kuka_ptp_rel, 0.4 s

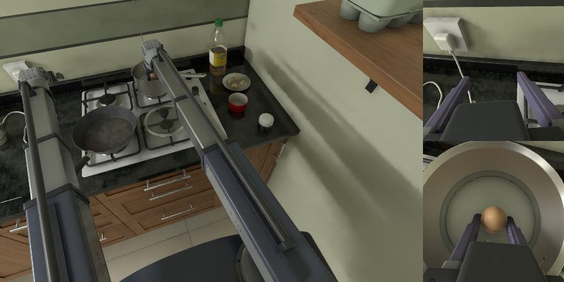R joints -8 172 206 0 -63 0, 930 -52 79, 45 6 -89, 13 -99 0, 41. L joints 12 145 197 0 -35 0, 967 366 155, 80 17 -57, 21 -98 0, 80. Torso joints 719. Camera 31 -24 745, 56 -20 -80, -33 -94 0

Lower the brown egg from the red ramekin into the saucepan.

R: PTP_REL {A1 -0.01, A2 0.0, A3 0.0, A4 0.00, A5 0.23, A6 0.01}
R: GRIP(38.5)
L: PTP_REL {A1 0.02, A2 0.1, A3 0.1, A4 0.09, A5 0.10, A6 -0.08}
SET_torso({t1 1.5})
